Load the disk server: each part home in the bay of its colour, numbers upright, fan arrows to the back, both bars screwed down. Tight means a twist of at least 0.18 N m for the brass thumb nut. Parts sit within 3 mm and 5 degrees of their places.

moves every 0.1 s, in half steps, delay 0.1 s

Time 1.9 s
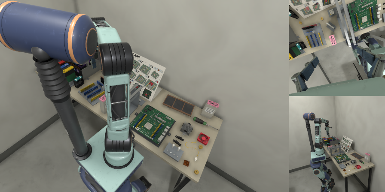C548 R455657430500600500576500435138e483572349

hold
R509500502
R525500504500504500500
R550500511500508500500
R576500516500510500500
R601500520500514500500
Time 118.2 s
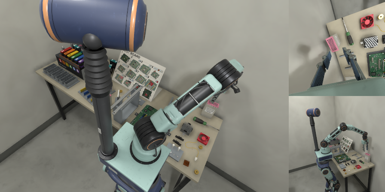C548 R642696436507598516447517417049e582593365

R516538505e521522493
R503524502
R498514499501500498500
R500504500
hold
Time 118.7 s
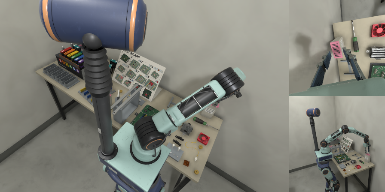C548 R647705437509597520458522412049e587599364

hold
hold
R498512503
R497526508
R500540510500502500500
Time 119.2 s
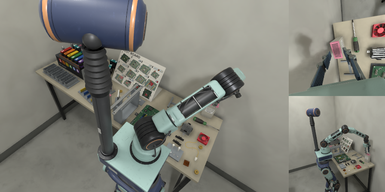C548 R646707437509597520458522412049e587599364

R503544510
R502538507
R502526507
R502512504500500500500
hold
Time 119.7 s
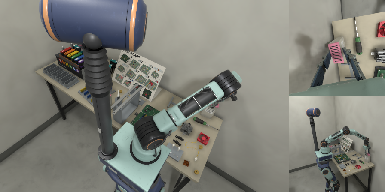C548 R647716439510597520457522413049e589605368

hold
R498500499500500500481
hold
hold
R500500500
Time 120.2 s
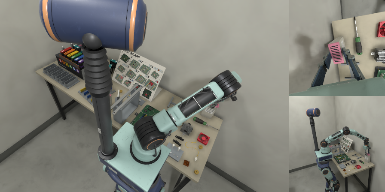C548 R647716439509597520457522412043e590605368

hold
hold
hold
hold
R500500500500500500510
R500500500500500500506
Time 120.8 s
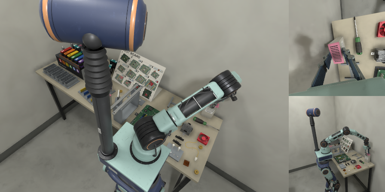C548 R647716439509598520457522412043e590605368

hold
hold
R501494498
R500482497
R497468495
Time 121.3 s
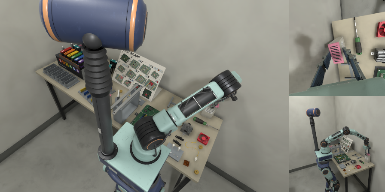C548 R647715439509598520457522412049e589605368

R495456491
R496456489
R498468493
R498486499
R500494500
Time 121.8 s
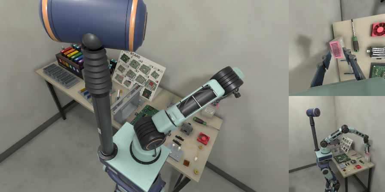C548 R646706437509598520457522412049e587599365

hold
hold
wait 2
R500514503
R501526506
R504538508e513524505
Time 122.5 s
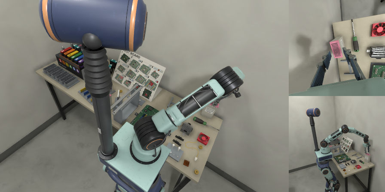C548 R646706437509598520457522412049e587599365

R504542508e515528507
R503536505
R502526504
R503512502
hold
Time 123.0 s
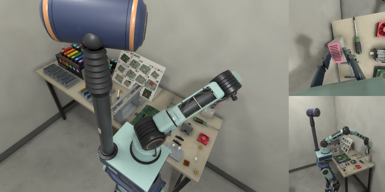C548 R647716439509598520457522412049e590605367

hold
R500500500500500500481
R500500500
hold
hold
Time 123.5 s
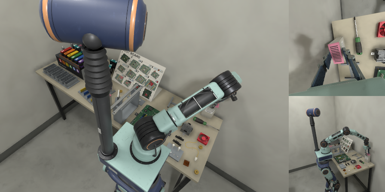C548 R647716439509598520457522412043e590606368

hold
hold
hold
hold
R500500500500500500510
R500500500500500500506
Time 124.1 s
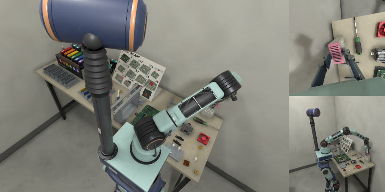C548 R647716439509598520457522412043e590606368

hold
R500500500
hold
hold
R498494499
R498482496
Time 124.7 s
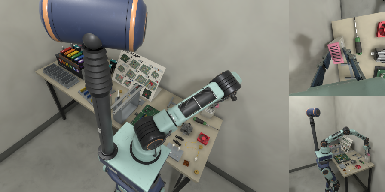C548 R647716439509598520457522412049e590606368

R497468495
R496456492
R496458492
R498468493
R497486498500500500500
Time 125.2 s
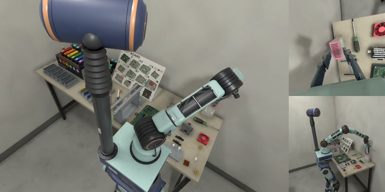C548 R646707437510598520457522412049e587600365

R498494499
hold
hold
hold
hold
R502514504
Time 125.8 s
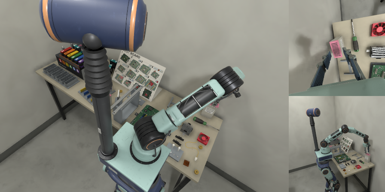C548 R646705437510598520457522412049e586598365

R503526505
R504538508
R504544508
R504538508
R503524505
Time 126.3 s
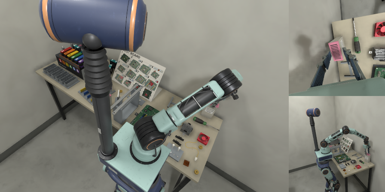C548 R646713438509598520457522412049e589603367

R502510501
R500504500
hold
R500500500500500500481
hold
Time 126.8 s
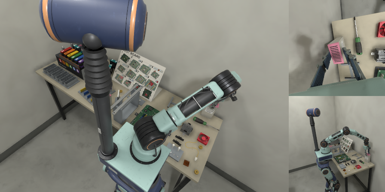C548 R647716439510598520457522412049e589605368

hold
hold
hold
hold
hold
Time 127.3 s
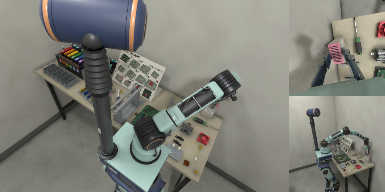C548 R647716439509598520457522412043e589605368

hold
R500500500500500500510
R500500500500500500506
hold
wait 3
R498494499
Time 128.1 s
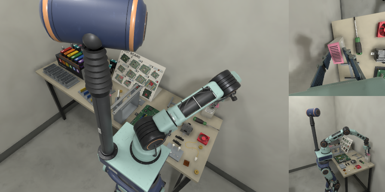C548 R647716439509598519457522412049e589606368

R498484496
R498470493
R496456492e492474481
R496456492
R498468493
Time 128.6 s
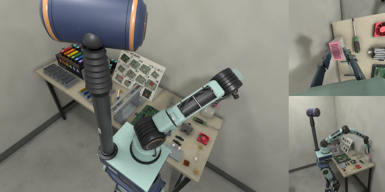C548 R646709438510598520457522412049e588601366

R497484498
hold
hold
hold
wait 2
R500512503
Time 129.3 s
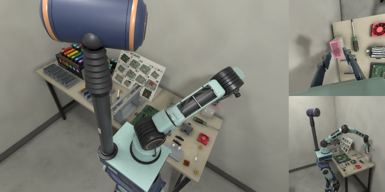C548 R646706437509598520457522412049e587599364

R503526505
R504538508
R505544509
R504536508
R502526504
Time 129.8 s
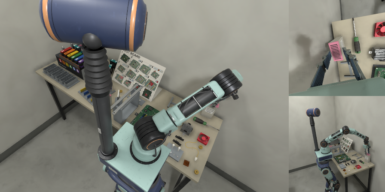C548 R647713439509598520457522412049e589604367

R500512503
hold
hold
R500500500500500500481
hold
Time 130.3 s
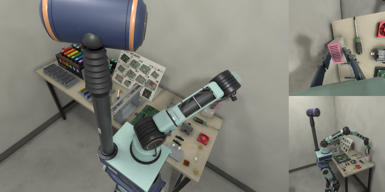C548 R647716439509598520457522412049e590606368

R500500500
hold
hold
hold
hold
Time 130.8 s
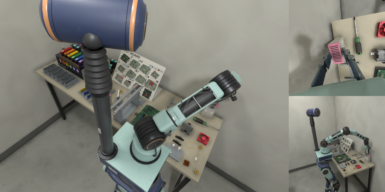C548 R647716439509598519457521412043e590606368

hold
R500500500503500500510
R500500500503500500506
hold
R500500500500500500500
R498494499
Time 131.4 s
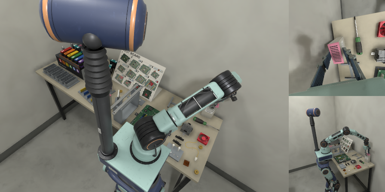C548 R647716439509597520457522413049e590605368

R498484496
R498470493
R497456490
R496456492
R497468495
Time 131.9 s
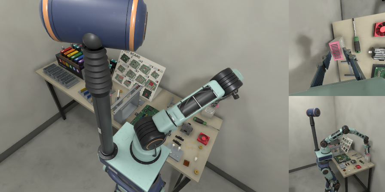C548 R646709438510597520457523413049e588601366

R498484496
hold
hold
hold
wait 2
R502512504
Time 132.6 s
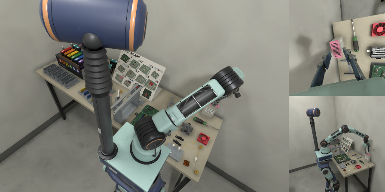C548 R646706437509597520457522412049e587599365

R502526507
R504538508
R504542508e514530508
R502536507e512526507
R502524504e508516506
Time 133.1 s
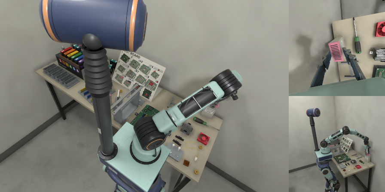C548 R647714439509598520457522412049e589604367

R500512503
hold
hold
R500500500500500500481
hold
hold
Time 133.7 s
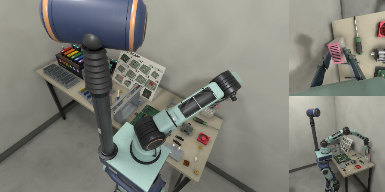C548 R647717439509597520457522413049e590606368

hold
hold
R500500500
hold
hold
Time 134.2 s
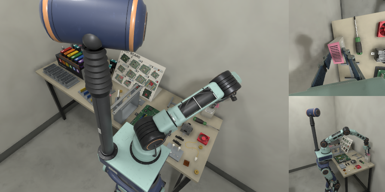C548 R647716439509598520457522412043e590606368

R500500500500500500510
R500500500500500500506
hold
hold
hold
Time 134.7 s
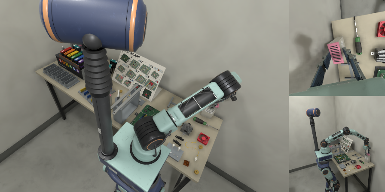C548 R647717439509598520457522412049e590606368

hold
R500494500
R500482497
R498468493
R495458491
R496458492
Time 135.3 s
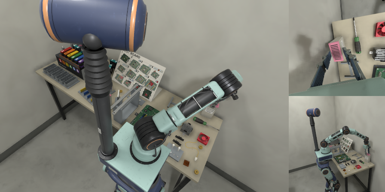C548 R646711438509598520457522412049e589603367

R498470493500500500500
R498484496
hold
hold
hold
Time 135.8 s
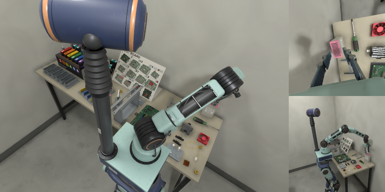C548 R646706437509598520457522412049e587599365

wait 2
R502506504496500502500
R503514505492500504500
R505522509488500506500
R504526508488500506500
R501532508492500504500
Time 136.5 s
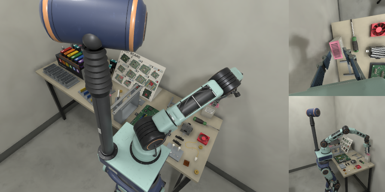C548 R647708438507599514456516411049e588604369

R502536504
R503530502
R502518501
R500508503
hold
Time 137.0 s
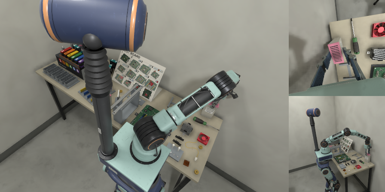C548 R647716439505599511456512411049e589611373

hold
R498500499500500500480
hold
R500500500
hold
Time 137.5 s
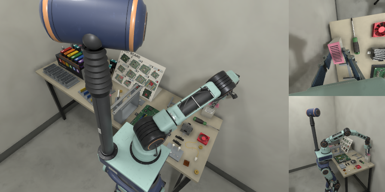C548 R647717440505599511456512411041e589611373

hold
hold
hold
hold
R500484500
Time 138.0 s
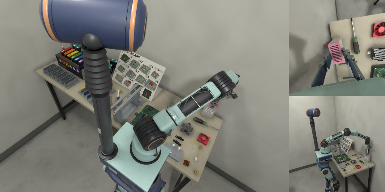C548 R647717440505599511456512411041e589611373

R500464500
R502430501e491470485
R502402501e487462485
R502378501e481456485
R497372500
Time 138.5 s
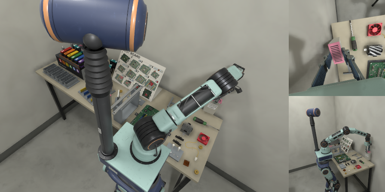C548 R647700440505599511456512411040e588605371

R486372502500502500500
R469378504499502502500
R438398508497504500500
R411422509496504502500
R389448512496504502500
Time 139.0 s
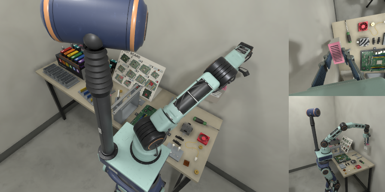C548 R637670441504600509454510412040e579592369

R379466512496506502500
R373482513495506503500e443452488
R373490513493506505500
R373498513495506506500
R371498513496506505500
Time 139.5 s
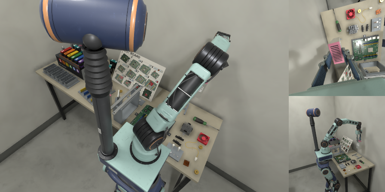C548 R604664444502600504449505414040e562577366

R375496511496506502500
R379496512496506502500
R396496510495504503500
R418496507498502503500
R446496504e488494499
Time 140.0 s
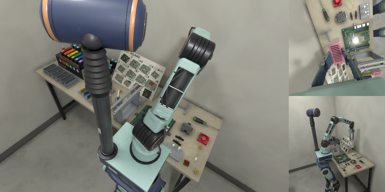C548 R572664447501600500445501417040e548570366

R468496503
R486496502499500502500
hold
hold
hold
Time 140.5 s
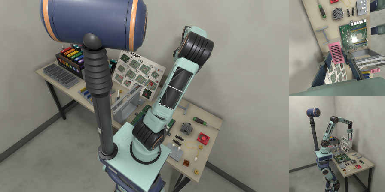C548 R566664448500600500445500417040e546569366

hold
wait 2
B500502500
B500504500
B500506500
B500507500
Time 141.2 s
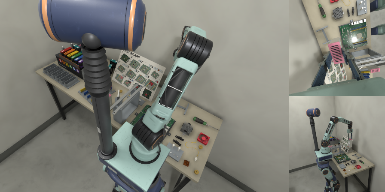C548 R565664448500600500445500417040e545569366

B500509500
B500511500
B500513500
B500514500
B500516500
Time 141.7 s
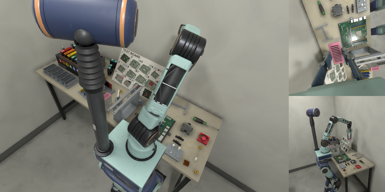C548 R560664451500600500445500417040e541569369

B500518500
B500520500
B501521500
B501523499
B500524499
